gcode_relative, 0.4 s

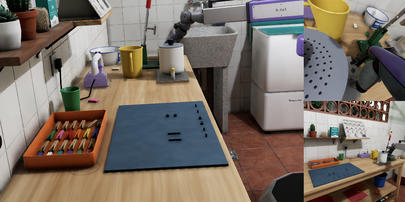R 434 -664 76, 18 26 -95, 36 -92 -18, 34, tips 8 23 121, 25 72 123, 7 72 122, -8 29 68, -17 30 58. Base. Camera 1528 1010 513, -47 -82 -32, -86 51 -6

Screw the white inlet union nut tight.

G91 G1 X1.6 Y1.6 Z-0.5 A-0.1 B-0.3 C41.3 S32.9
M100 (thumb) 2.9 0.6 0.0
M100 (ring) 0.0 1.1 3.4
M100 (little) -0.7 0.5 4.1
